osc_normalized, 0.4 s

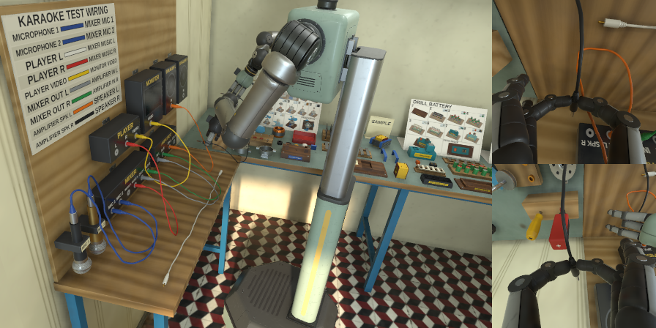R 477 -268 292, 50 7 -86, -22 97 -4, 6, tips 0 -14 129, 23 78 146, 0 10 132, -23 77 146. L 492 -72 116, 38 3 -93, -22 97 -6, 7, tips 0 14 129, 23 -76 146, 0 -10 132, -23 -76 146. Base. Camera -183 1223 821, 30 -82 -48, -91 -39 9

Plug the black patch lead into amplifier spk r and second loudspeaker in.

[0.000, 0.000, 0.000, 0.000, 0.000, 0.000, 1.00, 0.000, -0.031, 0.019, 0.000, -0.002, -0.003, 0.000, 0.044, 0.038, 0.000, 0.006, 0.002, 0.184, 0.292, -0.006, 0.000, 0.000, 0.000, 1.00, 0.000, 0.001, 0.006, 0.000, -0.013, 0.001, 0.000, -0.006, 0.006, 0.000, -0.020, -0.005, 0.000, 0.000, 0.000]
